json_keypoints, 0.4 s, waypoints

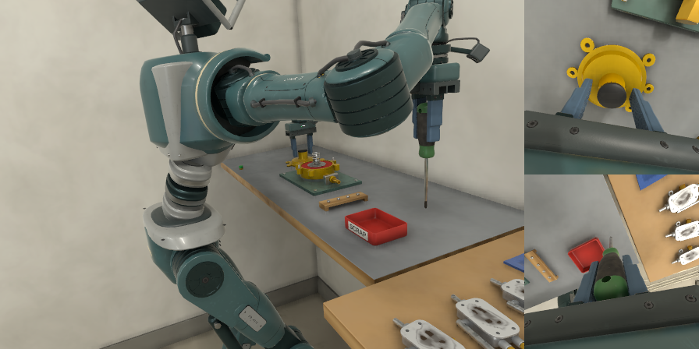R 319 -418 229, -2 -1 -100, -32 -95 2, 32. L 499 292 44, 0 -1 -100, -99 11 0, 55. Base. Camera -234 -866 380, 41 87 -29, 88 -45 -11
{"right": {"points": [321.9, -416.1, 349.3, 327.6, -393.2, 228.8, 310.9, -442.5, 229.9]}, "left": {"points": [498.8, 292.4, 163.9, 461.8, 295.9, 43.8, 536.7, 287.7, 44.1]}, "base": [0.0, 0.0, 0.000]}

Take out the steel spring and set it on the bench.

{"right": {"points": [321.9, -416.0, 349.5, 322.5, -408.3, 229.4, 316.1, -427.2, 229.8]}, "left": {"points": [498.6, 292.4, 170.6, 459.6, 296.1, 50.4, 538.6, 287.5, 50.9]}}
